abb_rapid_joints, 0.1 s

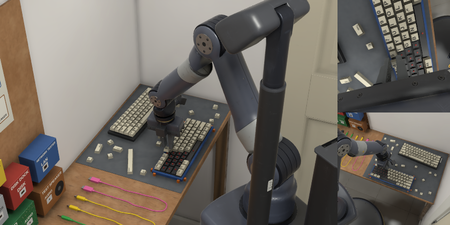R joints -13 40 98 -12 40 79, 480 71 56, 8 -11 -99, -83 -55 0, 14. Torso joints 497. Base. Camera -745 835 1252, 68 -43 -59, -54 -84 -2
MoveAbsJ [-13.4,40.1,98.1,-11.7,39.5,78.7], vmax, fine, tool0;
g_MoveTo 13.7;
Set_torso [497.1];
Set_base [0.0,0.0,0.0];

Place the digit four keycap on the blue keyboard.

MoveAbsJ [-13.3,40.3,98.1,-11.4,39.4,78.3], vmax, fine, tool0;
g_MoveTo 11.0;
Set_base [0.1,0.0,0.0];
